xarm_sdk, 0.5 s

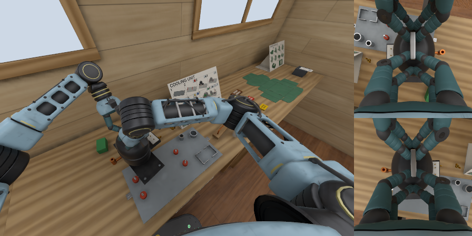R 424 63 245, 42 24 -88, 50 -87 0, 3, tips 19 -8 130, 19 10 131, -19 5 130, -19 -4 130. L 486 97 245, -43 -25 -87, -50 86 0, 3, tips 18 9 130, 19 -10 131, -19 -3 130, -19 6 130. Base. Camera 139 -21 618, 66 -20 -72, -28 -96 0
right.set_servo_cartesian([424.0, 62.7, 244.9, -180.0, -28.9, 29.7])
right.set_gripper_position(20)
right.move_thumb(18.7, -8.4, 130.2)
right.move_index(18.6, 10.5, 131.0)
right.move_middle(-18.6, 4.6, 129.6)
right.move_ring(-18.6, -4.3, 129.6)
left.set_servo_cartesian([485.7, 97.4, 244.6, -179.9, -29.5, -149.9])
left.set_gripper_position(21)
left.move_thumb(18.4, 9.4, 130.0)
left.move_index(18.6, -9.5, 131.2)
left.move_middle(-18.6, -3.3, 129.8)
left.move_ring(-18.6, 5.5, 129.7)
base.move(0.0, 0.0, 0.0)

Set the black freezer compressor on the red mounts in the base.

right.set_servo_cartesian([421.5, 61.6, 251.8, -180.1, -29.9, 29.7])
right.set_gripper_position(0)
right.move_thumb(18.8, 24.8, 105.6)
right.move_index(18.6, -35.7, 87.8)
right.move_middle(-18.6, -36.5, 88.2)
right.move_ring(-18.6, 36.7, 88.6)
left.set_servo_cartesian([485.2, 98.9, 251.4, -180.1, -30.2, -149.8])
left.set_gripper_position(0)
left.move_thumb(18.6, -23.1, 106.2)
left.move_index(18.6, 36.5, 87.0)
left.move_middle(-18.6, 38.6, 86.8)
left.move_ring(-18.6, -36.9, 87.9)
base.move(-35.7, -2.6, -3.4)
